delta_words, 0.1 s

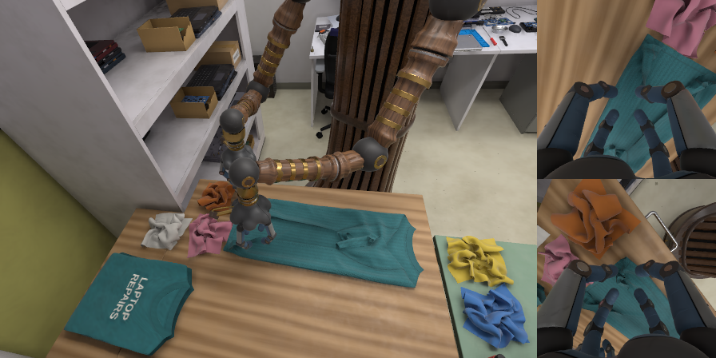R -197 799 709, -7 100 -7, 99 6 -16, 50, tips 0 -35 179, 35 0 179, 0 34 179, -34 0 179. L -135 790 461, -5 100 -8, -85 0 52, 50, tips 0 35 179, 35 0 179, 0 -34 179, -35 0 179. Base. Camera 1699, -8 74 66, 99 11 0

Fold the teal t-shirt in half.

R right 9 down 10 near 8 tipaway 2 cw 2 tipright 2 open 1t500500500i500500500m500500500r500500500 L left 36 down 13 away 6 tipaway 2 tipright 1 open 1t500500500m500500500r500500500
